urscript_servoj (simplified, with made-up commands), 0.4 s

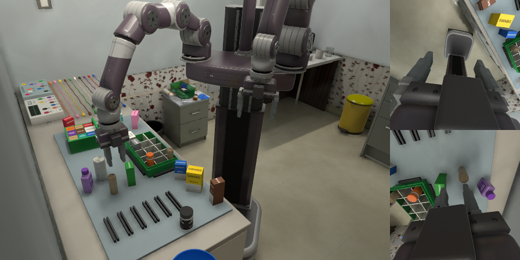R joints 17 61 13 72 0 34 -68, 518 -330 146, -1 1 -100, 77 -64 -1, 35. L joints -18 12 22 123 0 23 18, 337 100 299, 0 0 -100, 0 -100 0, 94. Torso joints 869. Base. Camera 1185 134 718, -83 -24 -50, -28 96 2
right: servoj([0.3000, 1.0644, 0.2329, 1.2652, 0.0044, 0.5865, -1.1806])
right: rq_move(159)
left: servoj([-0.3112, 0.2104, 0.3864, 2.1478, -0.0019, 0.3964, 0.3131])
left: rq_move(0)
set_torso([0.869])
set_base([0.000, 0.000, 0.0000])

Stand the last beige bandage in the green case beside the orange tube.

right: servoj([0.3109, 1.1747, 0.1840, 1.1313, 0.0015, 0.6491, -1.1884])
left: servoj([-0.3116, 0.2096, 0.3868, 2.1492, -0.0023, 0.3960, 0.3136])
